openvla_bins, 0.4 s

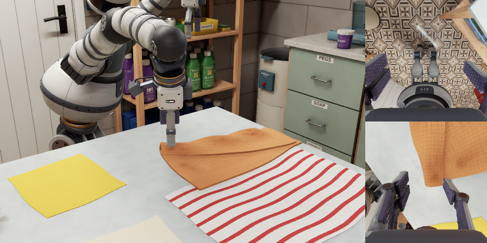R -28 16 954, -1 72 70, 6 69 -72, 60. L 28 -289 1383, 1 93 38, -16 37 -91, 120. Camera 451, -1 -93 -38

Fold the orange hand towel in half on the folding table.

130 137 130 128 123 127 129 128 128 128 128 128 128 255
